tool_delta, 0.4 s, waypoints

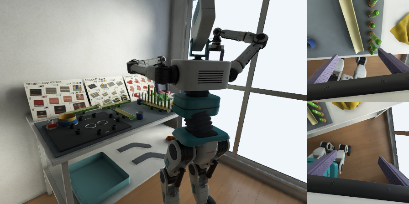R 498 60 1323, 0 100 0, 94 0 34, 128. L 88 281 1326, 9 99 -8, 65 0 76, 122. Base. Camera 1285, 1 28 96, 100 -3 0

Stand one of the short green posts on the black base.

R500499499500500500500 L473568554499500501500 B499500500
